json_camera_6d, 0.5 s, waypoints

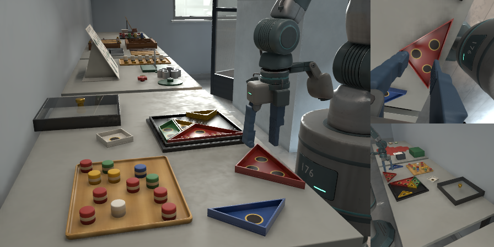R 211 40 848, 4 93 35, 96 -13 23, 52. Base. Camera 394, 0 -94 -33
{"arm": {"position": [0.211, 0.040, 0.848], "rotation": [-0.262, -0.331, 0.907, 0.964, -0.133, 0.230], "gripper": 0.052}, "base": [0.000, 0.000, 0.000]}

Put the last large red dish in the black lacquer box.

{"arm": {"position": [0.215, 0.053, 0.847], "rotation": [-0.262, -0.322, 0.910, 0.964, -0.137, 0.229], "gripper": 0.052}, "base": [0.000, 0.000, 0.000]}
